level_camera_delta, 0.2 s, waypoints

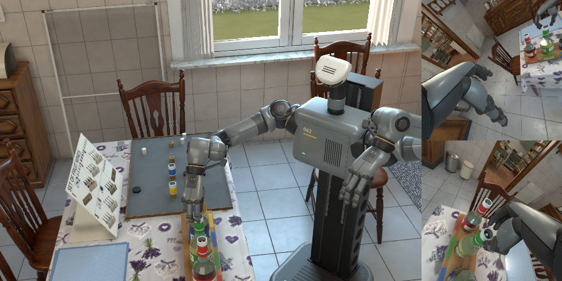R -89 1044 1212, 2 100 -1, -27 -1 -96, 38, tips 16 19 123, 26 74 125, 6 73 125, -13 42 59. L 392 862 1085, -1 100 0, 78 1 62, 96, tips 17 13 122, 29 -106 123, 6 -107 125, -18 -107 121. Base. Camera 1321, -2 53 85, 100 4 0

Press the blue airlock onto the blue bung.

R491482509500501501528t501484500i501515499m500517500r500499505 L500500500 B500500500
